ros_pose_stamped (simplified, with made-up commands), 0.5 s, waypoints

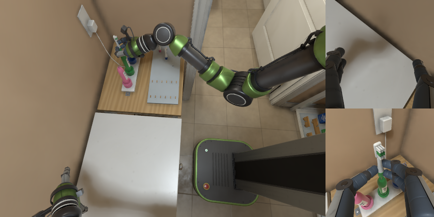R 677 -441 219, 78 -41 -47, -47 -88 0, 5, tips 0 -10 144, 12 10 146, -12 12 146. L 742 134 167, 39 -3 -92, 48 -85 24, 126, tips 0 75 145, 12 -74 147, -12 -74 147. Base. Camera 406 29 761, 9 -34 -93, -99 -10 -7
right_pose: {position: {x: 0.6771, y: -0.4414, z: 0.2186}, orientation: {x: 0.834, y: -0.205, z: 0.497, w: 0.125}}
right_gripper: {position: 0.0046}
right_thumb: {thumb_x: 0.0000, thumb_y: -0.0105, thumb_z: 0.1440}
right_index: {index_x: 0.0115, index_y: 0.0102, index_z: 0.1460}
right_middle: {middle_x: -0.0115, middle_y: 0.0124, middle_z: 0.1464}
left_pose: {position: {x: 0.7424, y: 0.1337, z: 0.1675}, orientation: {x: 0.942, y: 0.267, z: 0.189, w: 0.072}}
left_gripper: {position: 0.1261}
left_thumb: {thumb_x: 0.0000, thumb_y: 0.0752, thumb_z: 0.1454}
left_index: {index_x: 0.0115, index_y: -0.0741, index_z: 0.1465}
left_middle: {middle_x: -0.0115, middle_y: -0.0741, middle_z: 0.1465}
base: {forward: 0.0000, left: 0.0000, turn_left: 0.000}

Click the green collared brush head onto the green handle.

right_pose: {position: {x: 0.6764, y: -0.4397, z: 0.2077}, orientation: {x: 0.820, y: -0.228, z: 0.504, w: 0.144}}
right_gripper: {position: 0.0000}
right_thumb: {thumb_x: 0.0000, thumb_y: 0.0095, thumb_z: 0.1335}
right_index: {index_x: 0.0115, index_y: -0.0061, index_z: 0.1383}
right_middle: {middle_x: -0.0115, middle_y: -0.0063, middle_z: 0.1377}
left_pose: {position: {x: 0.7420, y: 0.1338, z: 0.1678}, orientation: {x: 0.942, y: 0.267, z: 0.190, w: 0.072}}
